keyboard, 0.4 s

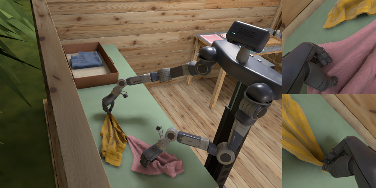R -138 1131 1357, 1 100 0, -86 1 -52, 0, tips 15 37 125, 22 51 126, 2 50 127, -13 47 122, -27 49 109. L 139 1148 940, -1 100 0, 92 1 39, 37, tips 15 -21 124, 21 -73 126, 4 -73 125, -13 -73 122, -28 -76 109. Base. Camera 1165, 5 58 82, 100 -9 0

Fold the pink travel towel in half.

R> a4 w6 e3
